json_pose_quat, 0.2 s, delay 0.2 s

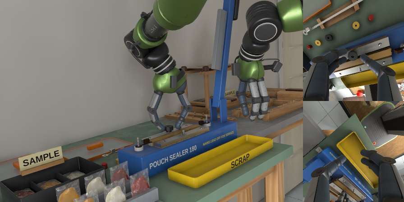R 333 -146 103, 0 0 -100, -87 49 0, 35, tips 0 -27 146, 12 25 146, -12 25 146. L 488 3 85, 4 8 -100, -47 -88 -8, 31, tips 0 25 145, 12 -24 146, -12 -24 146. Base. Camera -113 570 292, 75 -64 -17, -66 -75 -9
{"right": {"position": [0.333, -0.146, 0.103], "rotation": [0.000, 0.503, -0.864, 0.001], "gripper": 0.035, "thumb": [0.000, -0.027, 0.146], "index": [0.012, 0.025, 0.146], "middle": [-0.012, 0.025, 0.146]}, "left": {"position": [0.488, 0.003, 0.085], "rotation": [0.041, -0.969, 0.241, -0.010], "gripper": 0.031, "thumb": [0.000, 0.025, 0.145], "index": [0.012, -0.024, 0.146], "middle": [-0.012, -0.024, 0.146]}, "base": [0.000, 0.000, 0.000]}

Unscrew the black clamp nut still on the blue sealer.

{"right": {"position": [0.333, -0.146, 0.102], "gripper": 0.034, "thumb": [0.000, -0.026, 0.146]}, "left": {"position": [0.488, 0.005, 0.083], "rotation": [0.045, -0.970, 0.239, -0.011], "gripper": 0.018, "thumb": [0.000, 0.019, 0.145], "index": [0.012, -0.017, 0.146], "middle": [-0.012, -0.018, 0.146]}}
